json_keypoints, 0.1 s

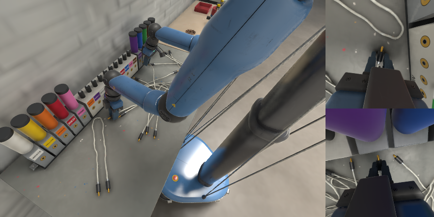R 554 -229 905, 26 1 -97, 4 -100 0, 14. L 500 176 855, 8 20 -98, 93 -37 0, 24. Base. Camera 99 460 1507, 25 -55 -80, -88 -47 5
{"right": {"points": [522.3, -231.1, 1021.2, 553.0, -212.3, 905.5, 554.3, -246.5, 905.4]}, "left": {"points": [490.6, 151.9, 972.7, 520.3, 167.5, 855.4, 479.4, 183.7, 855.4]}, "base": [0.0, 0.0, 0.000]}

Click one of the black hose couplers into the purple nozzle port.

{"right": {"points": [522.3, -231.4, 1021.4, 553.3, -219.7, 905.6, 554.1, -239.7, 905.6]}, "left": {"points": [489.7, 151.1, 972.1, 508.7, 171.1, 854.9, 490.1, 178.5, 854.8]}}
